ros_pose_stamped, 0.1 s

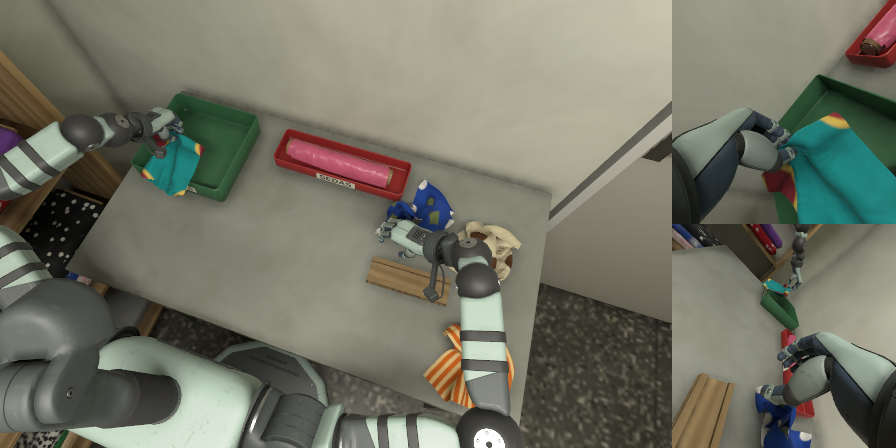R 474 -268 149, 8 24 -97, 33 91 26, 39, tips 12 14 105, 18 66 105, 3 66 106, -11 65 102. L 579 328 143, 12 1 -99, -99 0 -12, 0, tips 12 -35 102, 17 -48 104, 3 -48 105, -11 -45 103. Base. Camera 141 -262 957, 39 15 -91, 34 -94 -1
right_pose: {position: {x: 0.4742, y: -0.2677, z: 0.1490}, orientation: {x: 0.173, y: 0.976, z: 0.128, w: 0.019}}
right_gripper: {position: 0.0393}
right_thumb: {thumb_x: 0.0123, thumb_y: 0.0136, thumb_z: 0.1046}
right_index: {index_x: 0.0179, index_y: 0.0655, index_z: 0.1053}
right_middle: {middle_x: 0.0031, middle_y: 0.0656, middle_z: 0.1055}
right_ring: {ring_x: -0.0110, ring_y: 0.0653, ring_z: 0.1021}
left_pose: {position: {x: 0.5790, y: 0.3280, z: 0.1435}, orientation: {x: -0.705, y: 0.706, z: -0.041, w: 0.047}}
left_gripper: {position: 0.0002}
left_thumb: {thumb_x: 0.0119, thumb_y: -0.0353, thumb_z: 0.1022}
left_index: {index_x: 0.0174, index_y: -0.0479, index_z: 0.1044}
left_middle: {middle_x: 0.0030, middle_y: -0.0482, middle_z: 0.1045}
left_ring: {ring_x: -0.0107, ring_y: -0.0448, ring_z: 0.1026}
base: {forward: 0.0000, left: 0.0000, turn_left: 0.000}

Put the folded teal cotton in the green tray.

right_pose: {position: {x: 0.4740, y: -0.2677, z: 0.1491}, orientation: {x: 0.173, y: 0.976, z: 0.128, w: 0.018}}
right_gripper: {position: 0.0396}
right_thumb: {thumb_x: 0.0125, thumb_y: 0.0143, thumb_z: 0.1046}
right_index: {index_x: 0.0179, index_y: 0.0657, index_z: 0.1054}
right_middle: {middle_x: 0.0031, middle_y: 0.0657, middle_z: 0.1055}
right_ring: {ring_x: -0.0110, ring_y: 0.0655, ring_z: 0.1022}
left_pose: {position: {x: 0.6075, y: 0.3278, z: 0.1260}, orientation: {x: -0.706, y: 0.707, z: -0.034, w: 0.040}}
left_gripper: {position: 0.0000}
left_thumb: {thumb_x: 0.0146, thumb_y: -0.0453, thumb_z: 0.0981}
left_index: {index_x: 0.0170, index_y: -0.0401, index_z: 0.1014}
left_middle: {middle_x: 0.0032, middle_y: -0.0450, middle_z: 0.1032}
left_ring: {ring_x: -0.0107, ring_y: -0.0447, ring_z: 0.1026}
